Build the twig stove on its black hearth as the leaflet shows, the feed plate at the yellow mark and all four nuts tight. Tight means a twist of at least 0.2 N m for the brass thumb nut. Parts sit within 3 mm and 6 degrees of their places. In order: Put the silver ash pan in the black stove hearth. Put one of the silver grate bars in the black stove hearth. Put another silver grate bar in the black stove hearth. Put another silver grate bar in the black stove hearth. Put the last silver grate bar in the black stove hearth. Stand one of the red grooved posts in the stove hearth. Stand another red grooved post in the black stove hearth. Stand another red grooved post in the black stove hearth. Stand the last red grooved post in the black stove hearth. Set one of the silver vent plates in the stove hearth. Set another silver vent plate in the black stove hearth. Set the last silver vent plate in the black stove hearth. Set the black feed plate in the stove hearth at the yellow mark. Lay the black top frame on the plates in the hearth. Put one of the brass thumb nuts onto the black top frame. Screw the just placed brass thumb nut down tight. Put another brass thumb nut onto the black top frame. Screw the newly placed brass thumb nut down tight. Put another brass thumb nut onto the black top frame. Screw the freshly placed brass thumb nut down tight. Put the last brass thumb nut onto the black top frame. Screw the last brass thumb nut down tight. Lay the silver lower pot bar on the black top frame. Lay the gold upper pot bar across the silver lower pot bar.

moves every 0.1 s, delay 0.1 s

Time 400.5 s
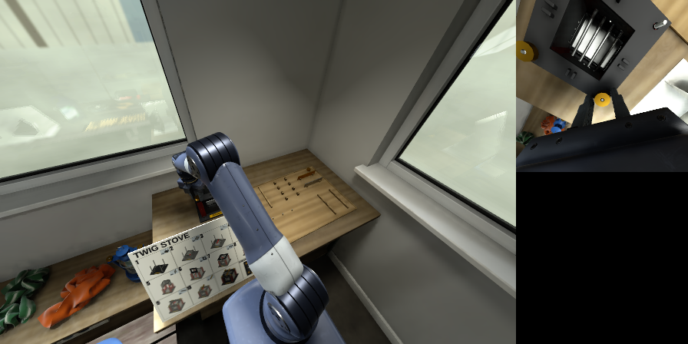C544 R428669377500600499600500495033e476562324

R501499500500494500500
R502499500500522500500
R501499500500541501500
R501499499500551501500
R501499499500554500500
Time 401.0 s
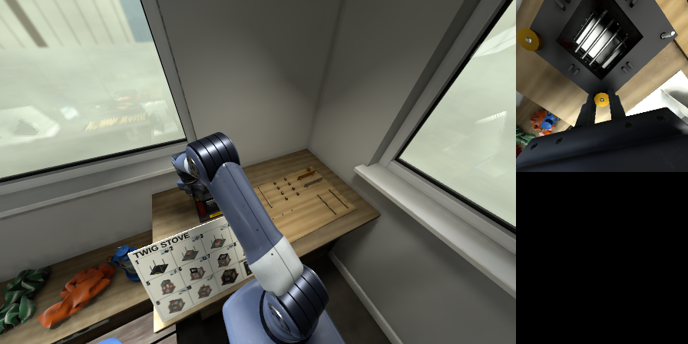C544 R428668377500600499596500471024e476562324

R501499499500555500500
R501499499500555500500
R501499499500554500500
R501499500500555500500
R501499500500555500500
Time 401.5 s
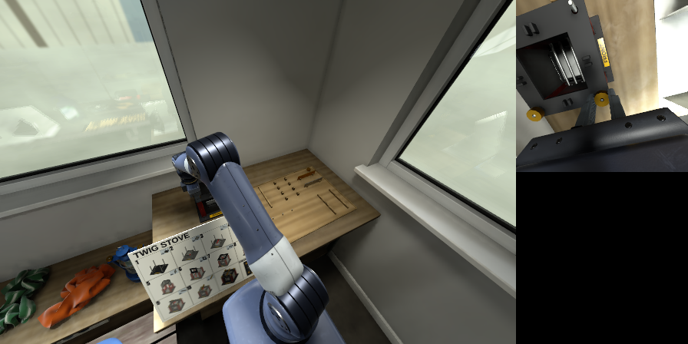C544 R428669377500600500524500403024e476562324

R501499500500555500500
R501499500500554500500
R501499500500556500500
R501499500500555500500
R501499500500555500500
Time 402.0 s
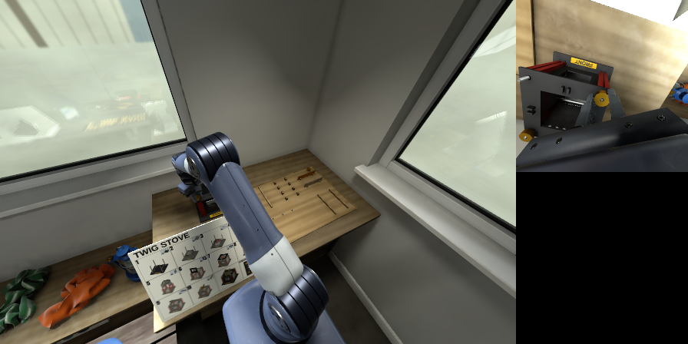C544 R428669377500600500428500431024e476562324

R501499500500554501500
R501499500500555501500
R501499500500554501500
R501499500500556501500
R501499500500556501500
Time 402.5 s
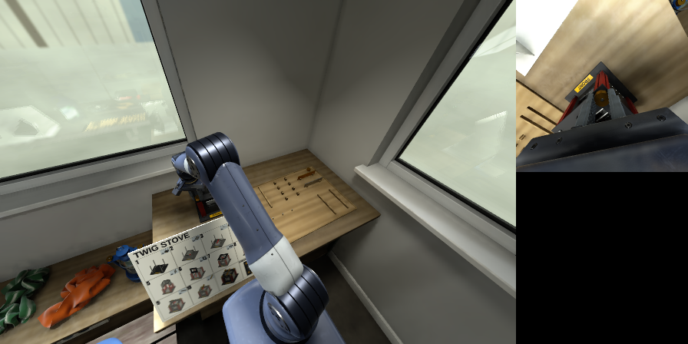C544 R428669377500600500403500526024e476562324

R501499500500554501500
R501499500500554501500
R501499500500554500500
R501498500500554500500
R501498500500555500500
